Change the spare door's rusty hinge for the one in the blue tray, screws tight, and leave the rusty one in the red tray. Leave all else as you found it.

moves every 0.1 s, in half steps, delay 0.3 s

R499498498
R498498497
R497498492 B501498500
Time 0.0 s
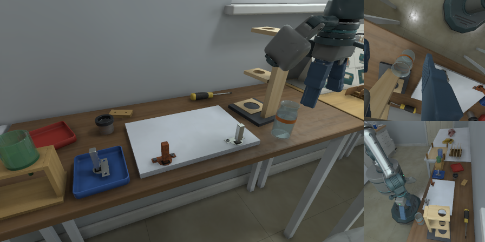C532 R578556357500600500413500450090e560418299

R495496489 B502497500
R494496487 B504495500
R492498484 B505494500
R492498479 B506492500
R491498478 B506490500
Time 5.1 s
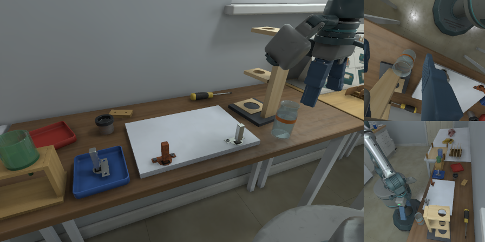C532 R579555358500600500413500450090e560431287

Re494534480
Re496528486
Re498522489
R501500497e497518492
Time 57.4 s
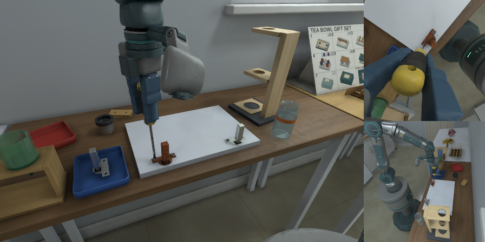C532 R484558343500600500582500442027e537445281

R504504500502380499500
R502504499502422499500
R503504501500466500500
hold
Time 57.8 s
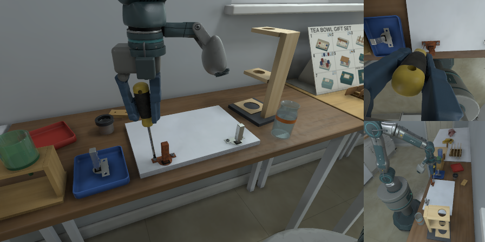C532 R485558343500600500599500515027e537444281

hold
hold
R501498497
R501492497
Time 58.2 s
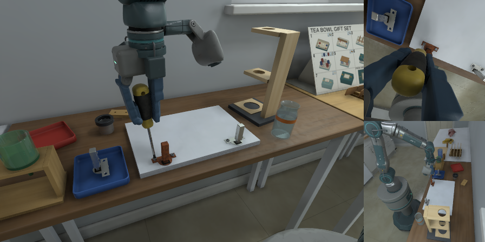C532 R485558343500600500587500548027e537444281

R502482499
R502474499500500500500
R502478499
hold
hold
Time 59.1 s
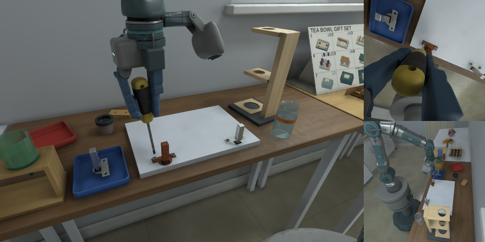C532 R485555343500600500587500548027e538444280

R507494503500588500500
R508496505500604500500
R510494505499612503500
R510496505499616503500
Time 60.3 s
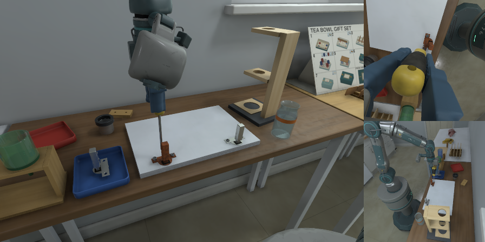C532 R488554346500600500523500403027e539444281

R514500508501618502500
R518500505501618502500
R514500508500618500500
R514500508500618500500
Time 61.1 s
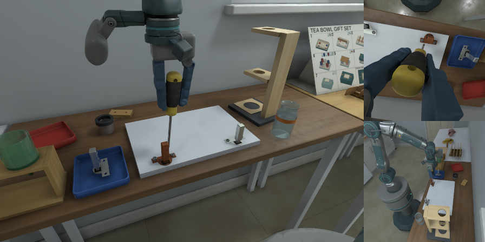C532 R492554351500600499400500495027e540444282

R517502504500616500500
R514500500502606499500
R513500499502592499500
R512498500500568500500
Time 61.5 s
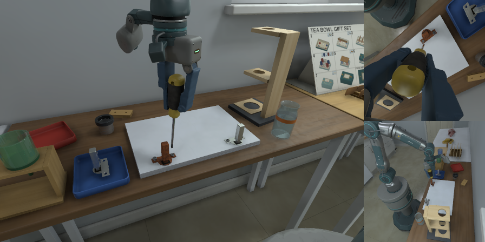C532 R495555351500600500428500570027e541444282

R509500499500548500500
R504498500500526500500
R502498499
hold
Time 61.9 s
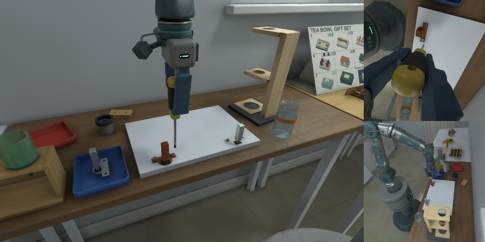C532 R498556352500600500479500598027e542444281

hold
R496498493500500500500
R491498486500502500500
R488502481
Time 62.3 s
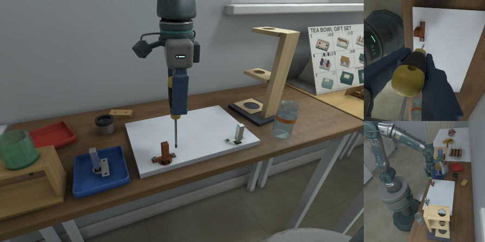C532 R498556352500600500486500599027e541444282

R489504483
R494508490498500501500
R498510497
R502514499
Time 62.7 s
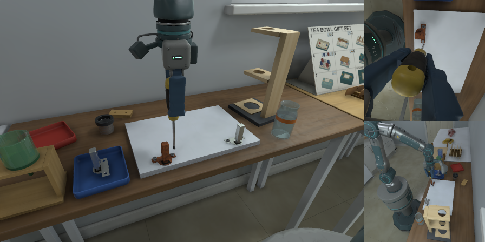C532 R496556350500600500487500599027e541444281

R502514499500498500500
R500510500500488500500
R500506500500474500500
R498506501500440500500
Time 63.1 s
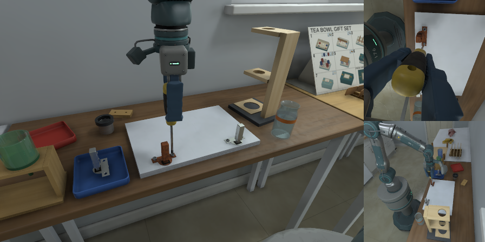C532 R496559349500600499487501599027e540444282

R500506500501414502500
R500504500501432502500
hold
hold
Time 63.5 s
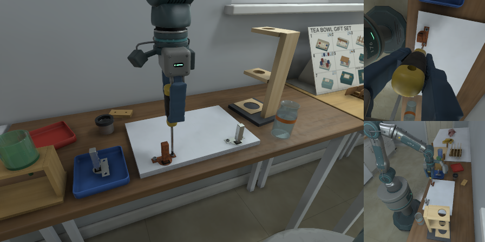C532 R495559349500600499460501592027e540444283

hold
R498504497502450499500
R495504496502400499500
R494504499500372500500
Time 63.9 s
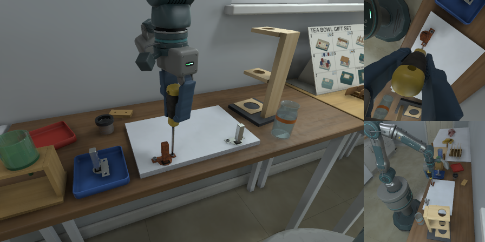C532 R495559349500600499442501581027e540444283

R496504498498372501500
R500504496499372503500
R497504492501372502500
R500504493501372502500
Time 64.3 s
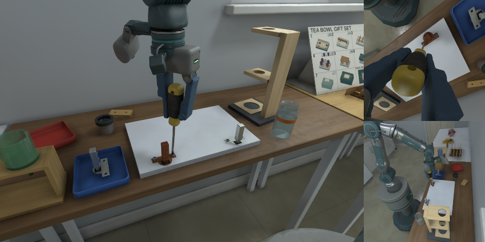C532 R494559349501600500404501529027e539445283

R498504497497372499500
R500504496497372499500
R502504492500372500500
R504504491501372502500
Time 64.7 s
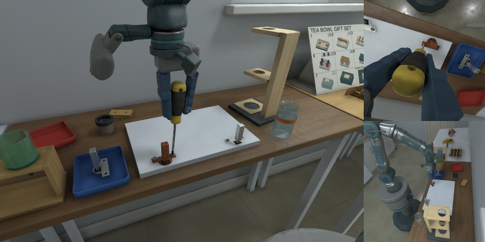C532 R494559349500600501417500444027e540444282

R505504492500372500500
R504504495499372498500
R504504495499372498500
R505504497499372498500
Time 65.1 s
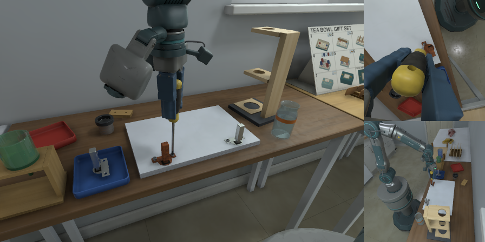C532 R494559348499600501491501400027e540444281

R505504497499372498500
R508504497500372500500
R506504498500372500500
R506504498502372499500
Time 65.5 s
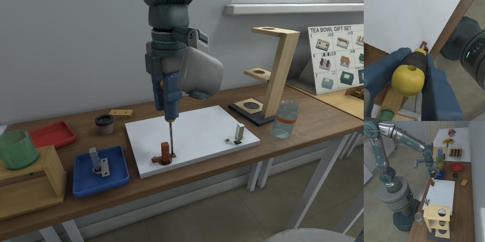C532 R495559347500600500571500430027e540444281

R504504500502380499500
R503504498502420499500
R504504500500466500500
hold
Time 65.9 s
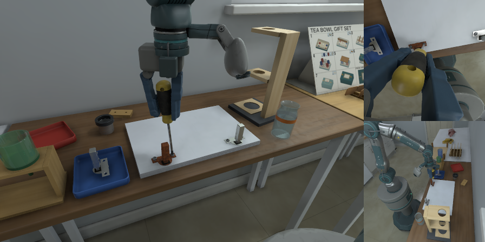C532 R495559347500600499599500511027e541444281

hold
hold
R501494497
R500484496502508499500
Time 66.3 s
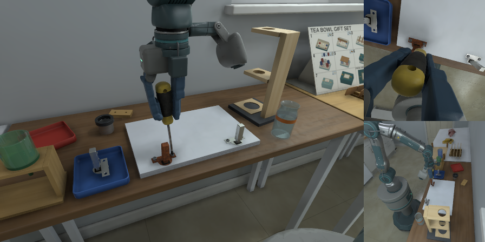C532 R496559348499600499594501535027e541444281

R498482497502546499500
R498486497500588500500
R499494498498612501500
R497498499498616501500
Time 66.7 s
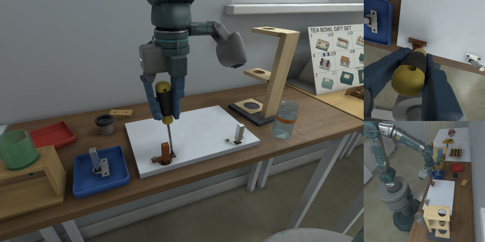C532 R496558348500600500594500533027e541444281

R496498498500618500500
R496498498500618500500
R497496499500616500500
R500498500499616503500
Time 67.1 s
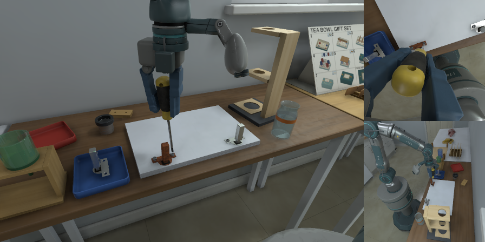C532 R495557347500600500590500457027e541444280

R499498503499618503500
R498498501501618502500
R497496502500618500500
R498498501500618500500
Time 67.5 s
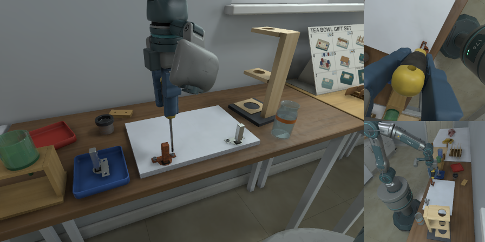C532 R494557347500600500530500405027e541444281

R504498502499618503500
R504498502501618502500
R504496502501618502500
R502498503500618500500
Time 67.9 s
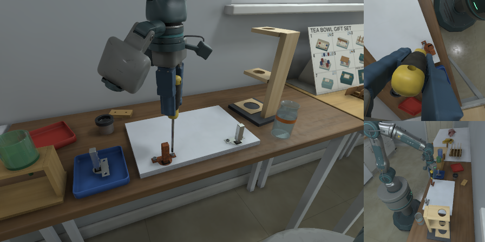C532 R494557348500600500450500413027e540444281

R504498502500618500500
R506498501500618500500
R503498498502616499500
R503498498502616499500
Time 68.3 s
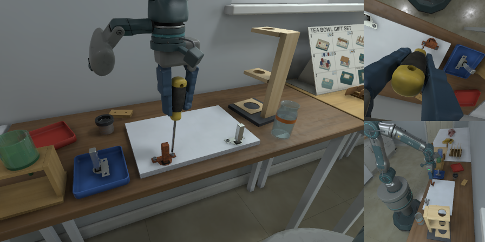C532 R494557349500600500405500468027e540444282

R503498498502618499500
R508496497501618502500
R507496496501618502500
R505498497500610500500
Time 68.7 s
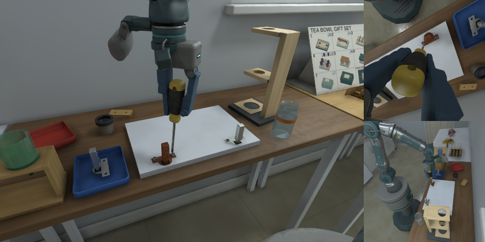C532 R495557349500600500417500556027e540444282

R502502499499572498500
R500504500499530498500
R501510497
R501512497
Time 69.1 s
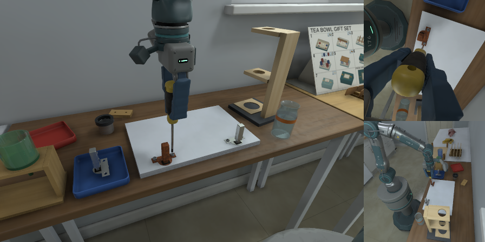C532 R496557349500600500481500598027e541444281

R502510496501490502500
R502506499501472502500
R498504501500434500500
R498504501500398500500
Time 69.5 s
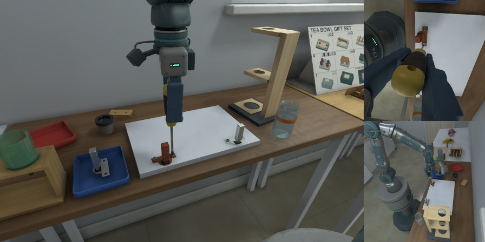C532 R496559349500600499486501599027e540444282

R497504502500376500500
R497504499501372502500
R494504499500372500500
R496504498500372500500
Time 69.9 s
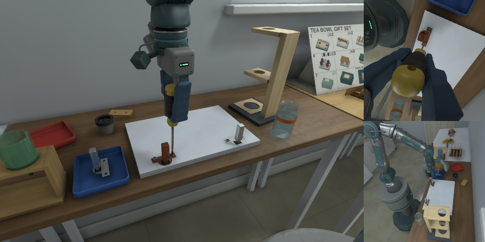C532 R495559349500600499439501580026e540444283

R495504496500372500500
R498504494501372502500
R500504493501374502500
R500504496498374501500
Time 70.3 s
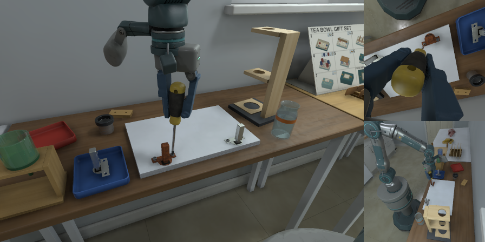C532 R494559349501600499400501504026e539444283

R500504496497372499500
R498504494499372498500
R502504492500372500500
R503504493500372500500
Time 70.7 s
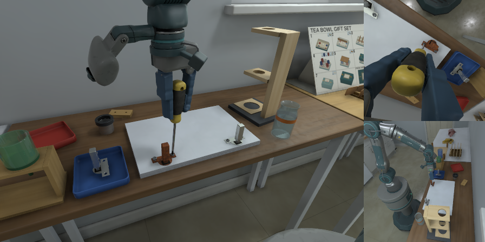C532 R494559349500600500433500426026e539444282

R507504496498372501500
R506504494500372500500
R507504496500372500500
R502504496501372497500
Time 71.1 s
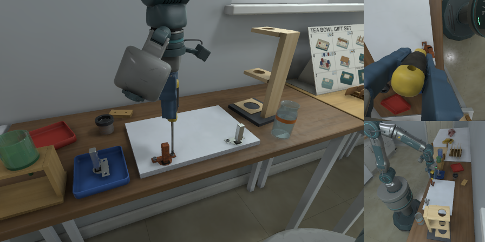C532 R494559348500600500515500401026e540444282

R504504500499374498500
R505504497502372499500
R509504499501372502500
R504504500502380499500
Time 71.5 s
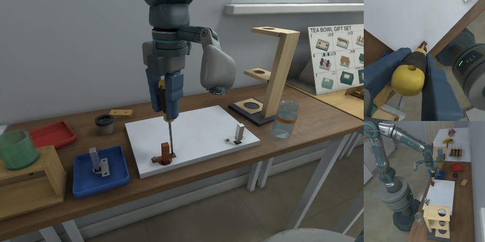C532 R495559347500600500586500449026e540444282

R506504501500422500500
R502504499502466499500
hold
hold
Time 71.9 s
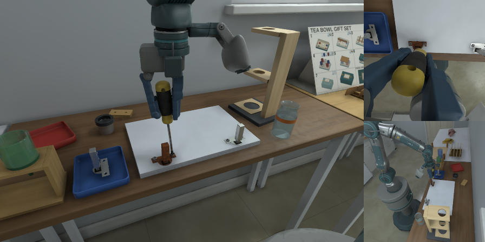C532 R495559347500600499598500521026e541444281

hold
R502492499
R502484499500508500500
R499482498500546500500
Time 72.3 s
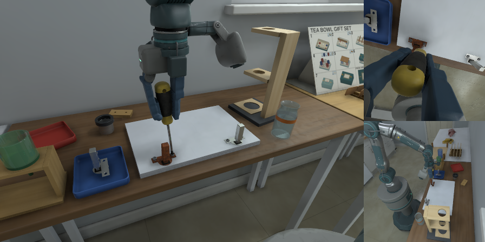C532 R495559347500600500594500535026e541444281

R498488497500588500500
R498494497500612500500
R496496498500616500500
R497498499498618501500
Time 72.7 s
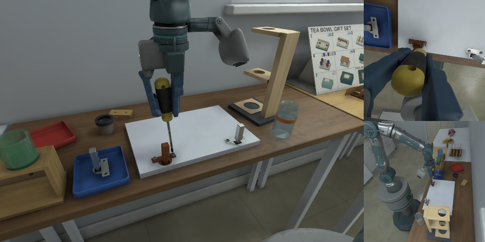C532 R495557347500600500600500506026e541444280

R498498501498618501500
R499498498501618502500
R499498498501618502500
R499498498501618502500
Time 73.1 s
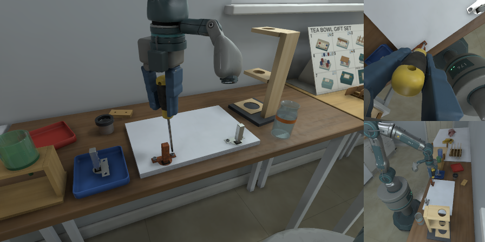C532 R494557348500600499573499431026e541444281

R498498504498618501500
R499498506498616501500
R499498503500616500500
R503496501501618502500
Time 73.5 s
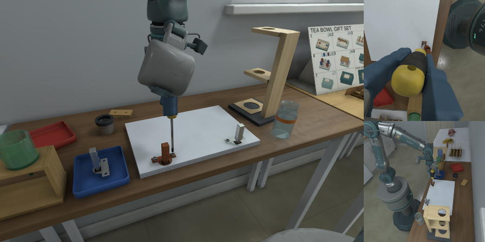C532 R494557348500600500499500400026e541444281

R504496502501618502500
R504498502501618502500
R504498502500618500500
R504498500500618500500
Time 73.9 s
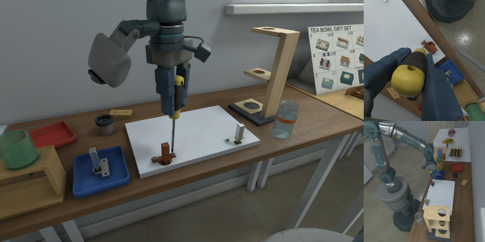C532 R494557349500600500434499425026e540444281

R506498501500618500500
R503498498502618499500
R503498498502618499500
R503496498502618499500
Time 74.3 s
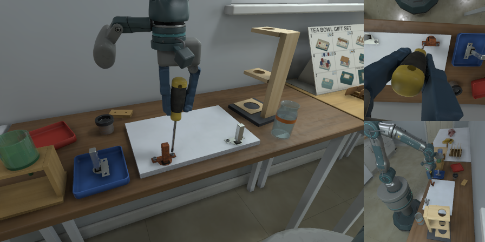C532 R495557349500600499400500498026e540444282

R506496498500618500500
R505498497500618500500
R504500495500610500500
R501500494502572499500
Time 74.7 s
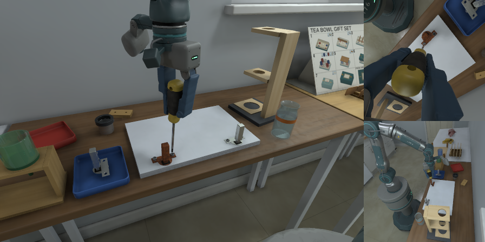C532 R495557349500600500438500579026e541444281

R501502497
R502510499500504500500
R503514501
R500510500500490500500
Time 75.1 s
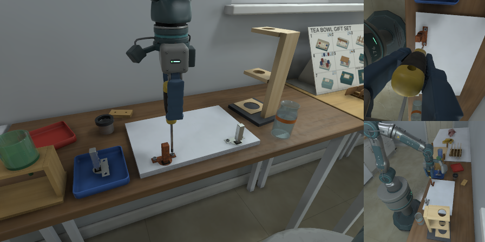C532 R496557349500600500486500599026e541444281

R500506500500472500500
R498506501500434500500
R500506500501398502500
R499504498501376502500
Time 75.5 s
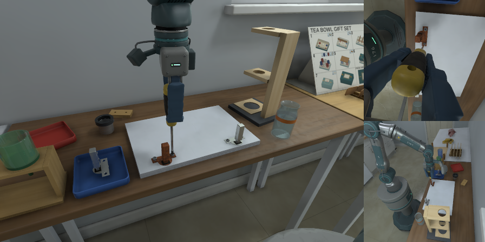C532 R496559349501600500479501598027e540444282

R496504500500372500500
R497504499500372500500
R496504498500374500500
R498504494501374502500
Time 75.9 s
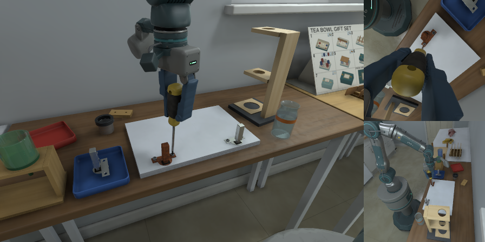C532 R495559349500600500417500555026e540444282

R497504495500372500500
R498504494500372500500
R497504495499372498500
R500504493500372500500
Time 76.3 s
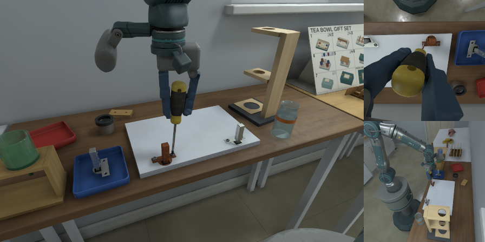C532 R494559349500600500404500471026e540444282

R500504496499372498500
R504504495498372501500
R501504494499372498500
R504504495500372500500
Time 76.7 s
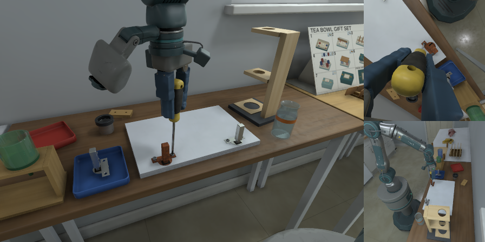C532 R494559348500600500461500408026e540444282

R503504493502374499500
R507504496500374500500
R506504498500372500500
R506504498500372500500
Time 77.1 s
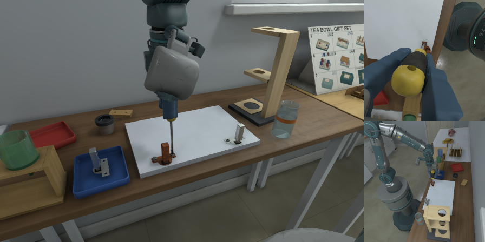C532 R494559347500600500546500411026e540444281

R505504497502372499500
R504504500502372499500
R504504500502380499500
R503504501500422500500
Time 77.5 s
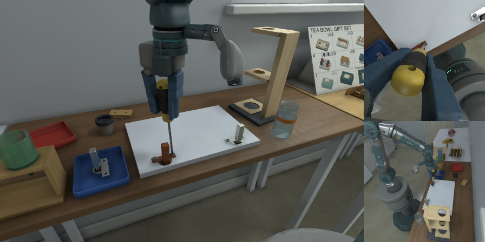C532 R495559347500600499598500479026e540444281

hold
R503504498501494502500
hold
hold
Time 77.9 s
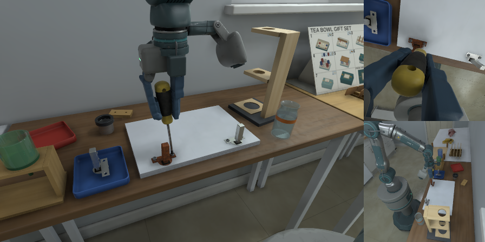C532 R495559348500600499594500535026e540444281

hold
R502492499
R501484497502506499500
R498482497502546499500
R498488497500588500500
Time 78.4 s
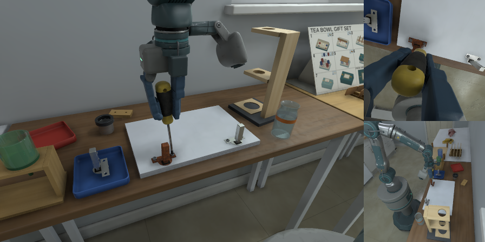C532 R496559347500600500594500535026e541444281

R497494499498614501500
R497496499498616501500
R497498499498618501500
R496498498500618500500
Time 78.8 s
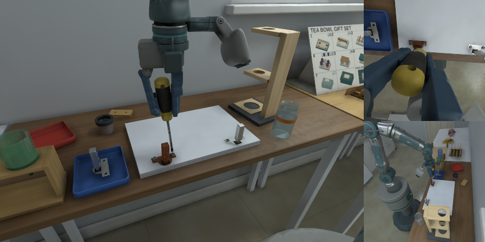C532 R495556347500600500600500496026e541444280

R496498498500618500500
R497498499500616500500
R501498502499616503500
R502498503499618503500
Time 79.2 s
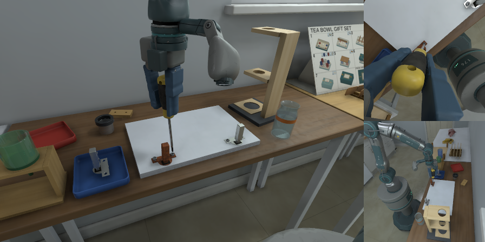C532 R494556347500600500573500431026e541444280

R500496500501618502500
R499498503500618500500
R499498503500618500500
R502498503501618502500
